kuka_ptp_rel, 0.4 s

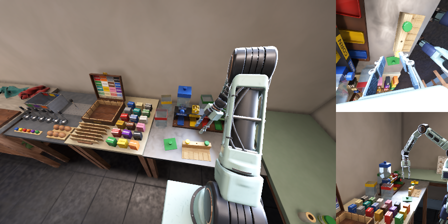R joints 2 46 -13 99 33 57 29, 481 -3 180, -19 36 -91, -90 -43 2, 50. Torso joints 437. Base. Camera -2 147 832, 67 10 -74, 15 -99 0

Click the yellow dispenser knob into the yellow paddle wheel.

PTP_REL {A1 -0.57, A2 1.12, A3 5.24, A4 8.02, A5 2.36, A6 -5.50, A7 -7.25}
